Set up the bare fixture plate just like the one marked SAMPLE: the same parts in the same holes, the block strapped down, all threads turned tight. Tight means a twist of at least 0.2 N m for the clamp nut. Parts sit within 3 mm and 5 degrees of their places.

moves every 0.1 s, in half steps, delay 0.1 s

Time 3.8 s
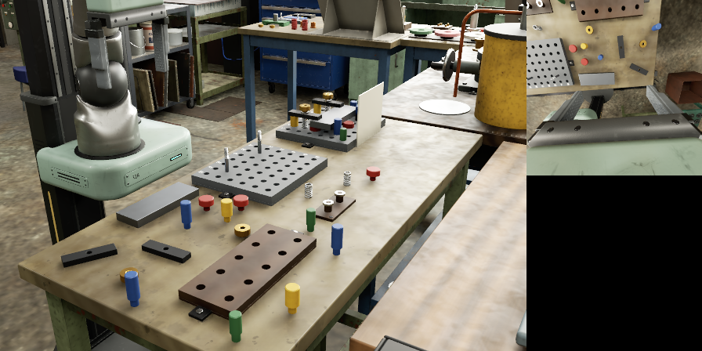C523 R450547466500600500444500417110e417482550

hold
R508502514
R523506533
R540510557
R555516576
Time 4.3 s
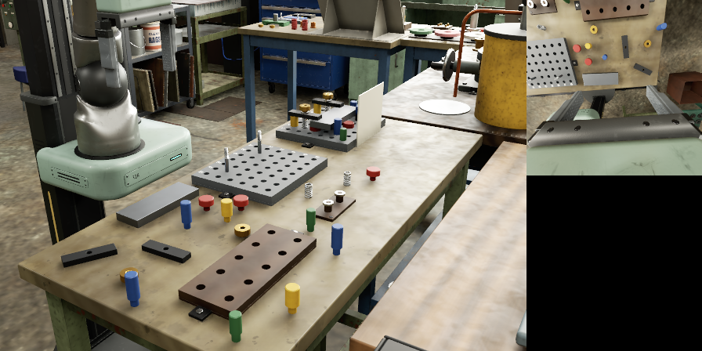C523 R453548471500600500444500417110e416482553

R561518586
R561518588
R563518590
R563518590
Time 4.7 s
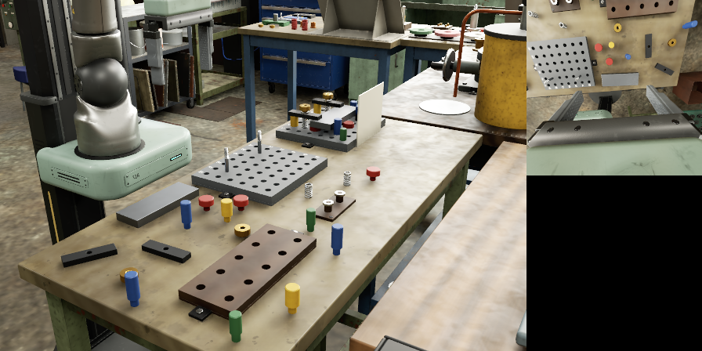C523 R467552490500600500444500417110e414480561

R561518588
R561518588
R563518588
R563518588
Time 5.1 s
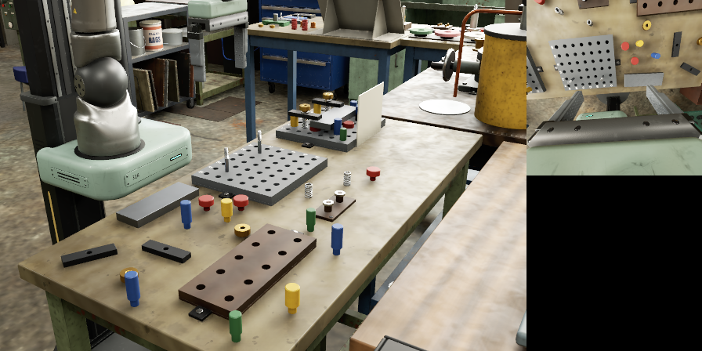C523 R482556509500600500444500417110e414480566

R563518588
R561518590
R561518588
R563518588
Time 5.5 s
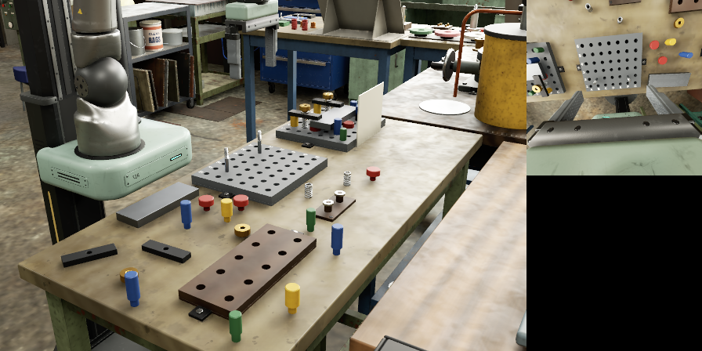C523 R496560529500600500444500417110e416480567

R563518588
R561518588
R563516588
R563518588
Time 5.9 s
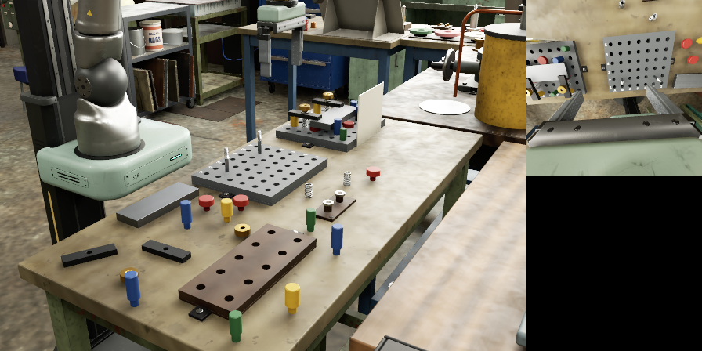C523 R510564548500600500444500417110e424481565

R563518588
R561518590
R561518588
R563518588
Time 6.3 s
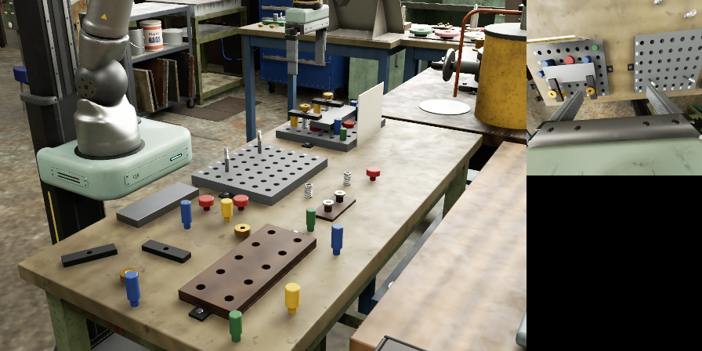C523 R525568568500600500444500417110e436484564

R563518588
R561518588
R553516576
R540512559
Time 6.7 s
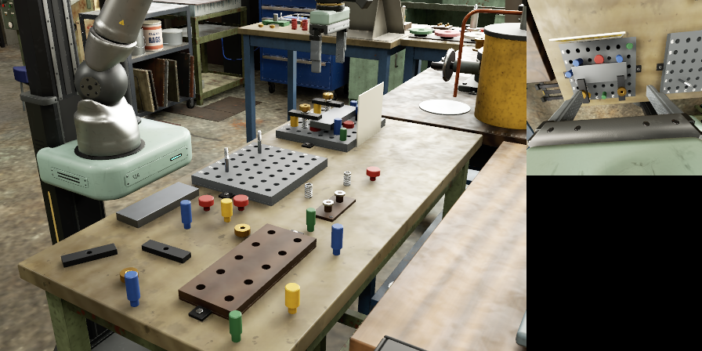C523 R539572587499600500444499417110e452491566

R525508535
hold
R502500500
hold
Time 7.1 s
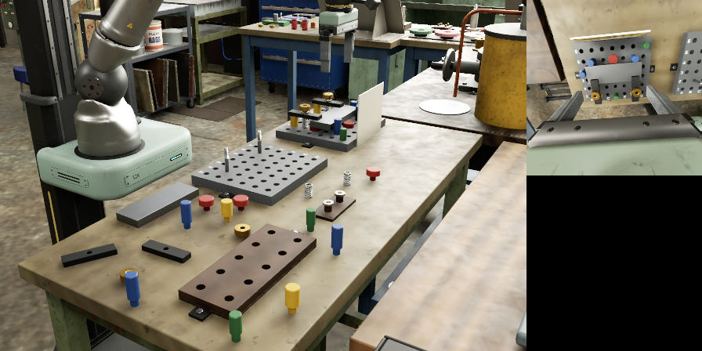C523 R543574593500600500444500417110e459495569

R500500500
B500496500
B500485500
B500470500
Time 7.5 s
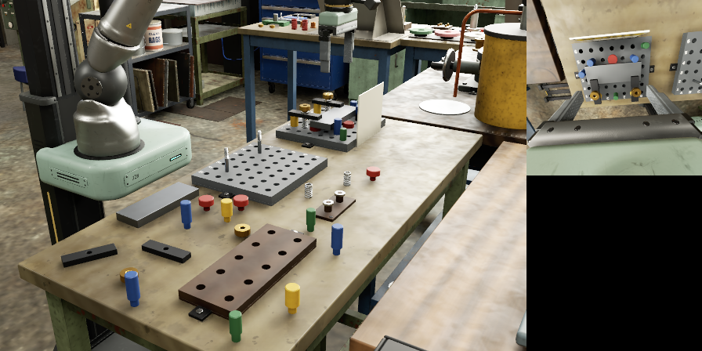C523 R543574592500600500444500417110e458495568

B500457500
B500448500
B500444500
B500443500
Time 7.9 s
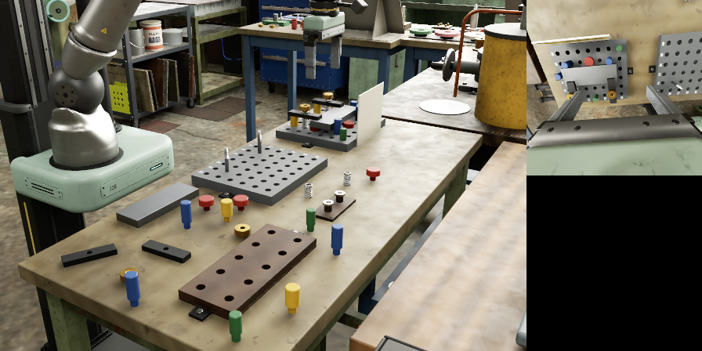C523 R532574575500600500444500417110e449495554

B500446500
B500453500
B500463500
B499477500
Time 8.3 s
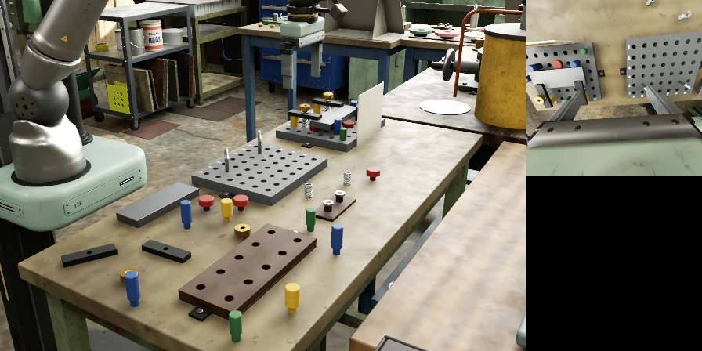C523 R519574556500600500444500417110e435495534

B500491500
hold
hold
hold
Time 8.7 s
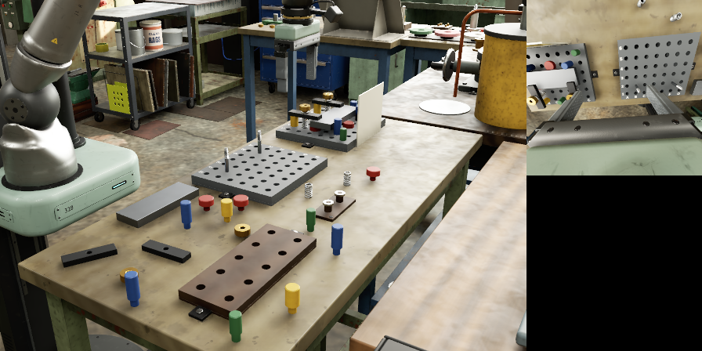C523 R517574553500600500444500417110e432495529

hold
hold
hold
hold
R517512485500500500460
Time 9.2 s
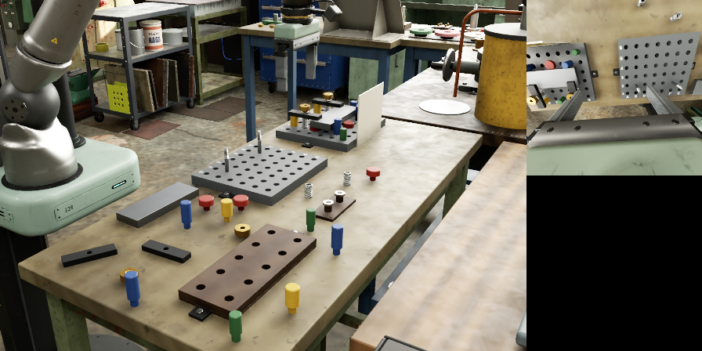C523 R517574553500600500444500417110e432495529

R537524467500500500460
R556536450500500500460
R566542440500500500478
R572548433
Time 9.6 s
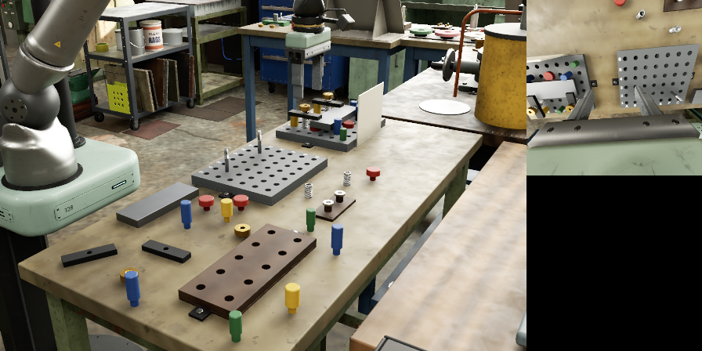C523 R524578546500600500444500417066e438499527

R574548433
R574548433
R574548435
R570550437
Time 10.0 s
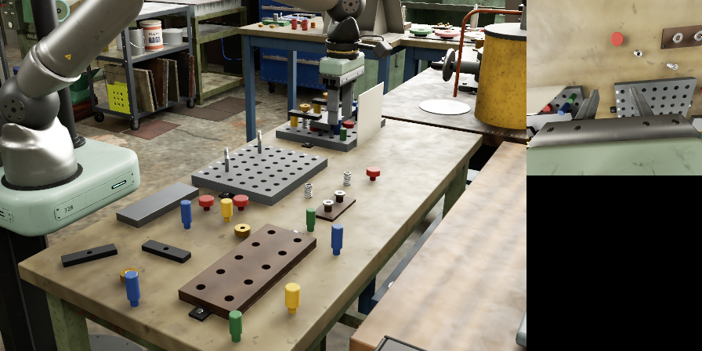C523 R540589531499600500444500417052e452513522

R562550442
R543550458
R523544481
R510526494
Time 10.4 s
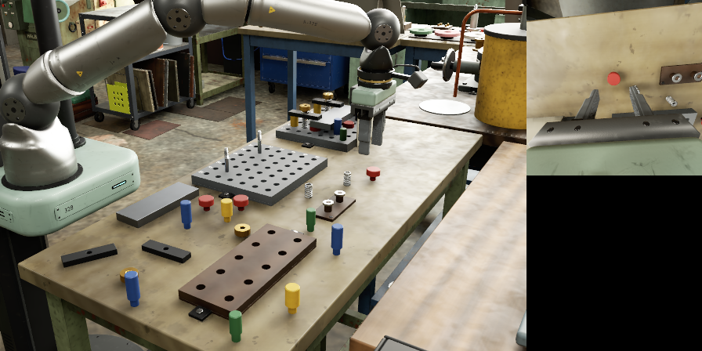C523 R552600519499600500444500417052e463530518

hold
R498500500
hold
R500502500
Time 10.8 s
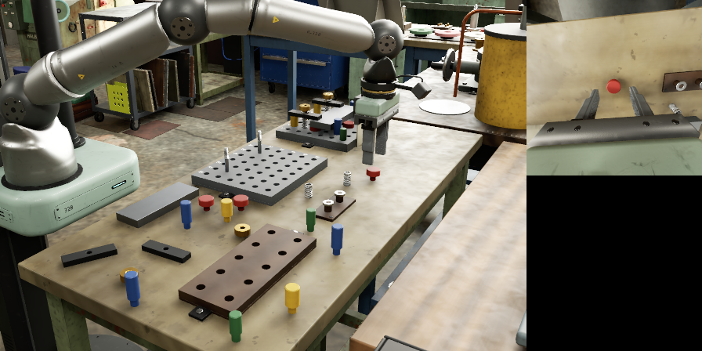C523 R554603518500600500444500417052e464532518

R500518500
R500534500
R500536500
R500528500
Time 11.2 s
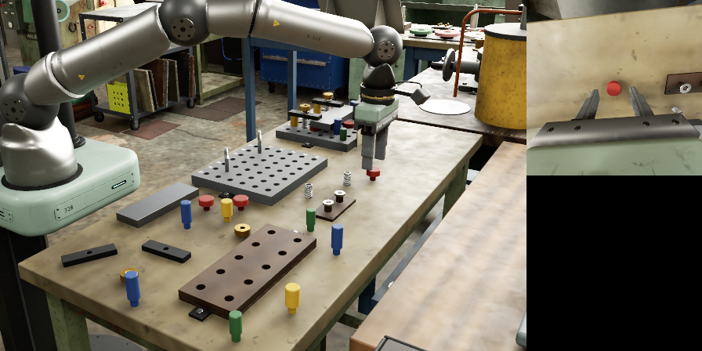C523 R554607518500600500444500417052e465533518

R500516500
hold
hold
R500500500500500500460
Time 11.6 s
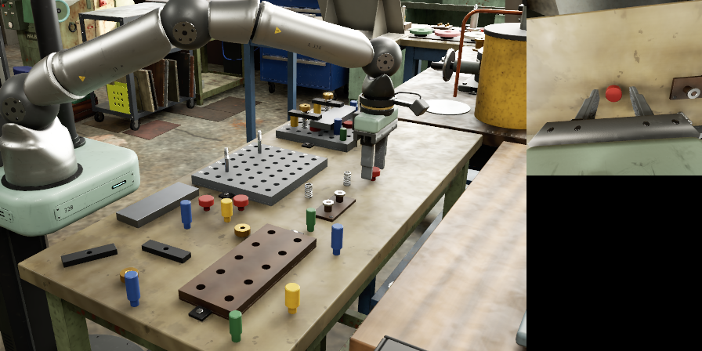C523 R554611518500600500444500417052e465534518

R500500500500500500460
R500500500500500500460
R500500500500500500490
R500500500500500500490
R500500500500500500490
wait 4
R500474500
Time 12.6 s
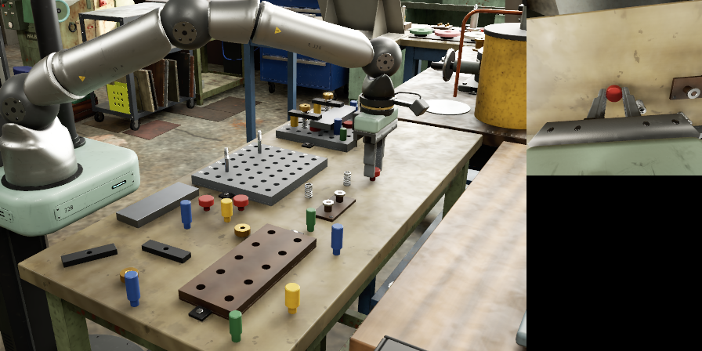C523 R554611518500600500444500417027e465534518

R494450500
R466442503
R434452502
R408468503e427400481
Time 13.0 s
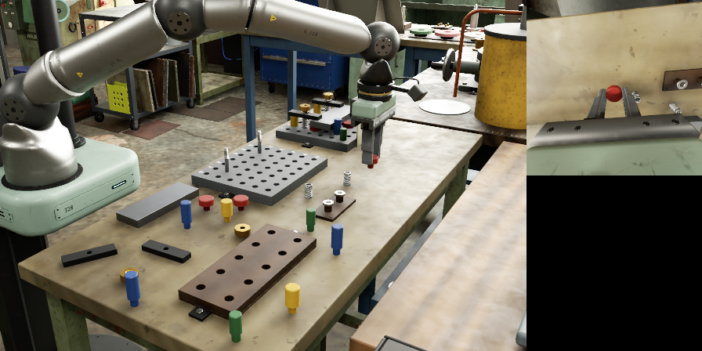C523 R551603519500600500444500417027e462527518

R394490504
R390502504
R390502506
R392504506
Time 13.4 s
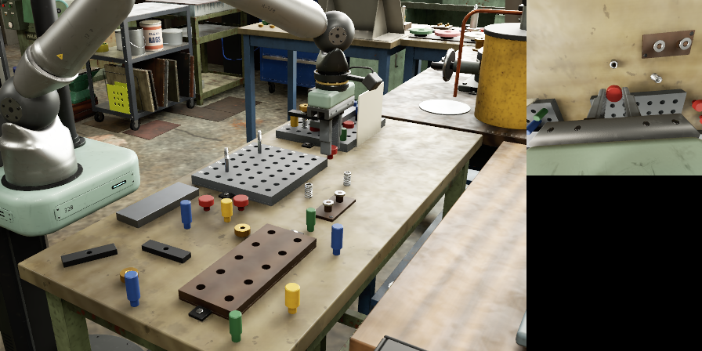C523 R529599520500600500444500417027e445507515

R402508504
R430520503
R462530501
R486524501
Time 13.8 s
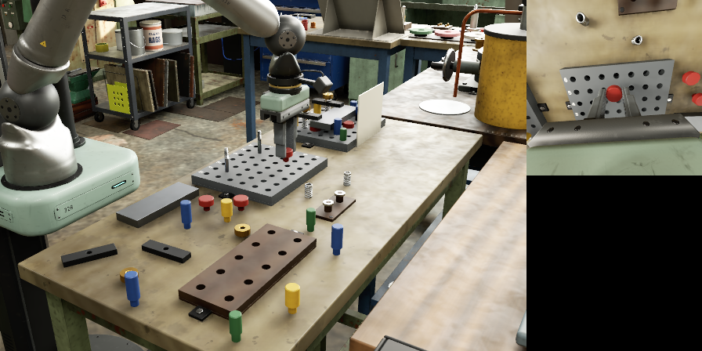C523 R508602521500600500444500417027e431496516

hold
hold
hold
hold
R500504500
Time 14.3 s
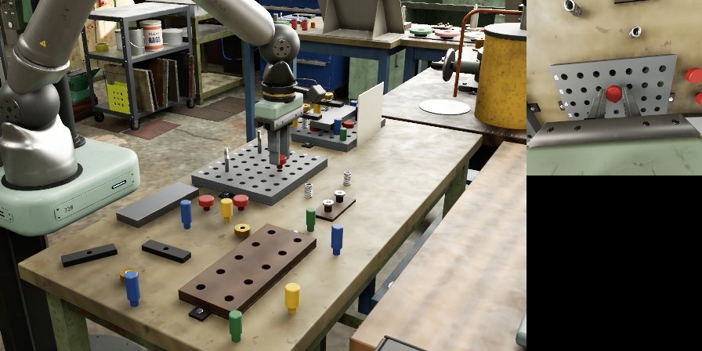C523 R506605521500600500444500417027e431496516

R500508500
R500510500
R500510500
R500516500
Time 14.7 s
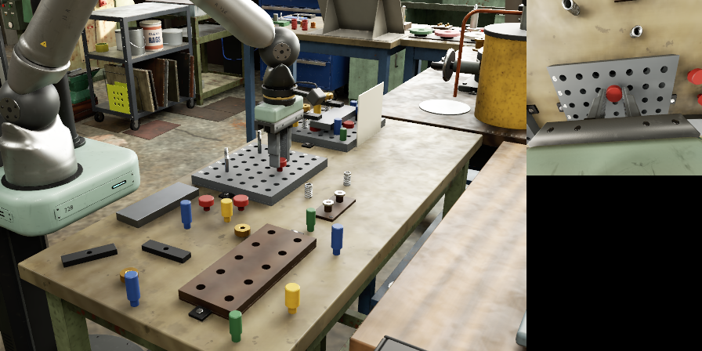C523 R506606521500600500444500417027e432496516

R500522500
R500514500
hold
R500502500
hold
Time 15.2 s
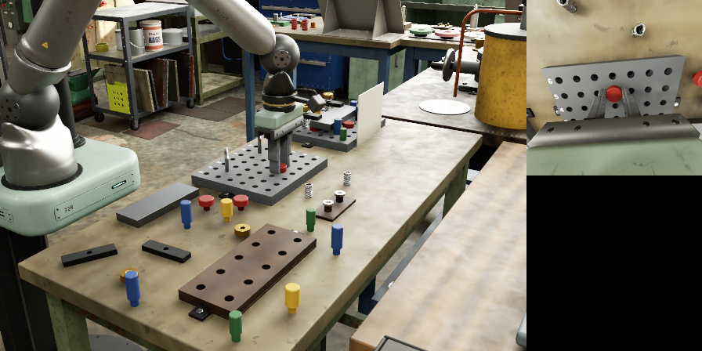C523 R506610521500600500444500417027e434497516

R500502500500500500517
hold
hold
hold
R500496500
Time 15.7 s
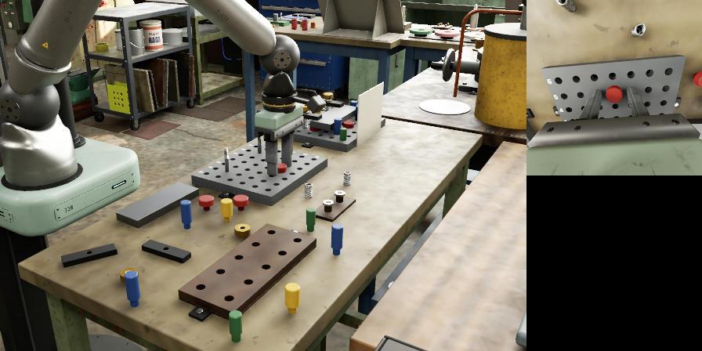C523 R506610521500600500444500417044e434497516

R498480498
R496462492500504498500
R483456469500514498500
R470464445500524500500
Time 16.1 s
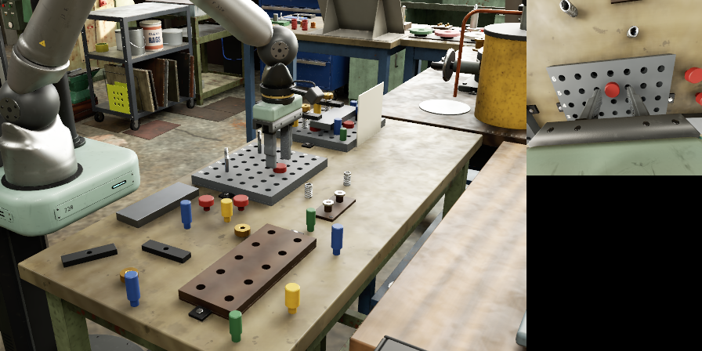C523 R505604520501600500442500418044e431496516

R464476431500530502500
R461486427500534502497
R461490425500534500500
R459492425500532500500
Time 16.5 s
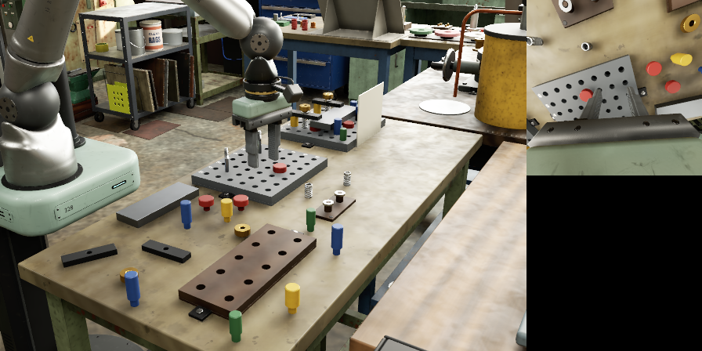C523 R497599505500600500424500434041e423491515

R461494429500532500500
R464502435500530500500
R474514455500520500500
R487526474500510500500
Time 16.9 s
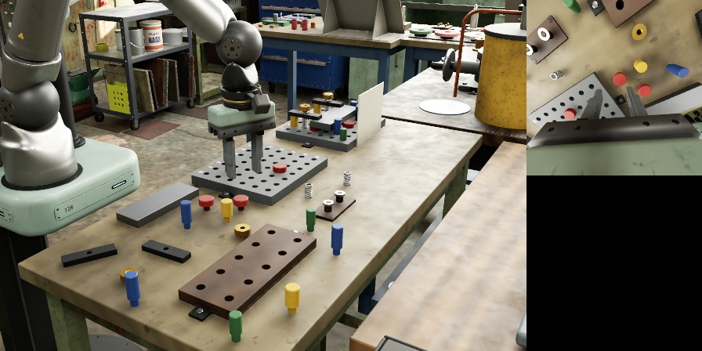C523 R488599490501600500412500453041e417489512

R496520490
hold
R500500500
hold
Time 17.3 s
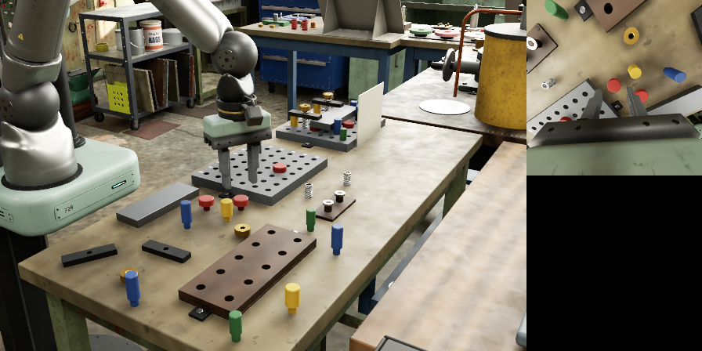C523 R487602488500600500410500456041e418490511

R500504500
R500520500
R500538500
R500542500500502502500
R500532502e515512485
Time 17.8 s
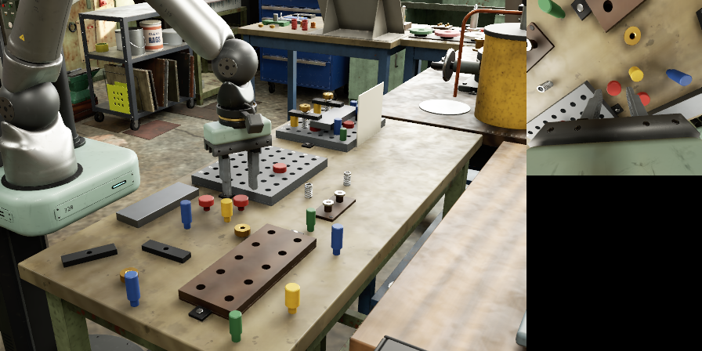C523 R487607488500600500410500456041e420491510

R500518500
hold
R500500500
R500500500500498500460
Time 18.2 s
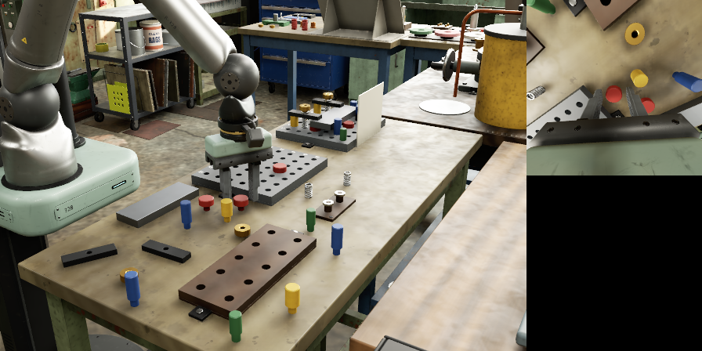C523 R487611488500600500410500457041e422493508

hold
hold
hold
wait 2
R500478500
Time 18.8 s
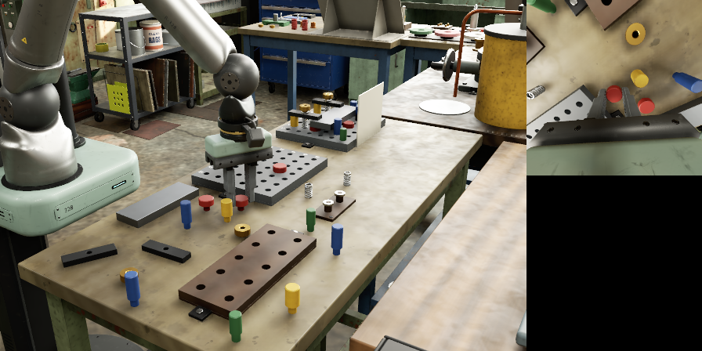C523 R487611488500600500410500456027e422493508

R500454502
R500432510500496500500
R499422522500490500500
R495438540500480500500
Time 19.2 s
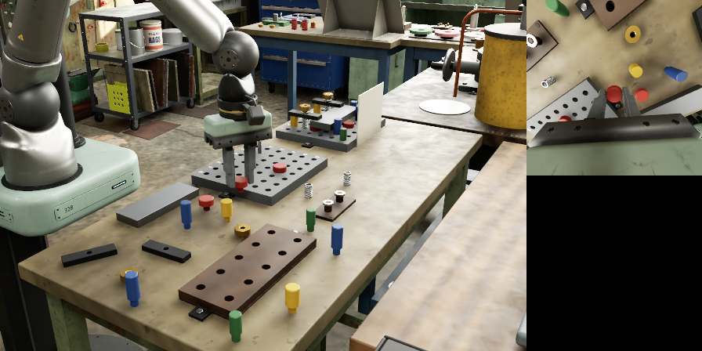C523 R487600489500600500411500454027e418490510

R494462558500470500500
R496478564500466500500
R494480564500466500500
R494484564500466500500
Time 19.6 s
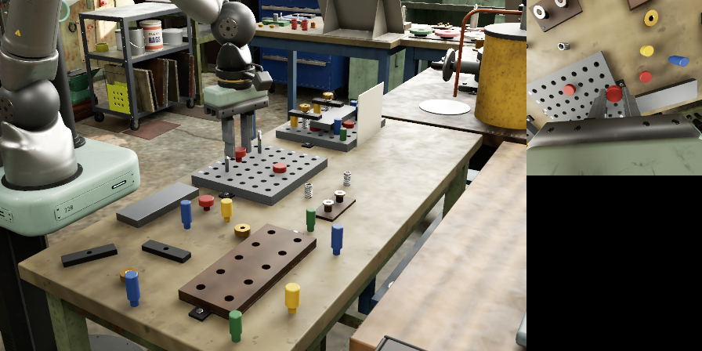C523 R486592502500600500424500435027e411486517

R494488564500468500500
R496506556502472502500
R498526544502478502500
R499546524500488500500
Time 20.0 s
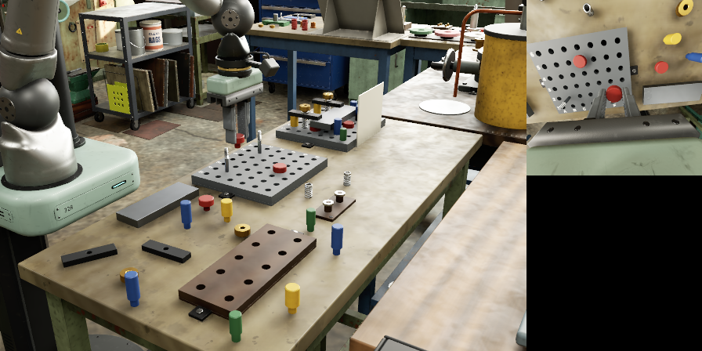C523 R486591515500600500441500419027e409484521

R498556510
R500554502500498500500
R500544500
R500524500
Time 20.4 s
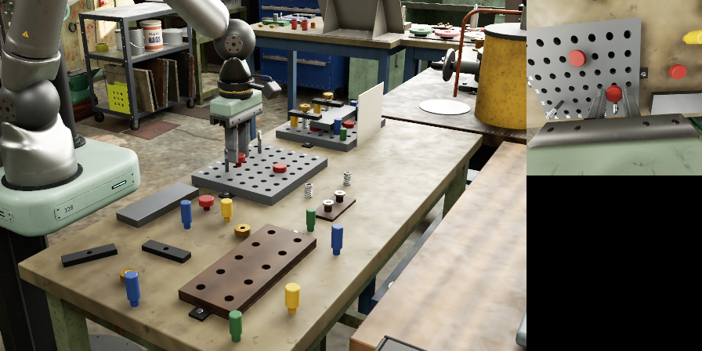C523 R485603517499600500444500417027e415487519

hold
hold
hold
R500504500
R500508500
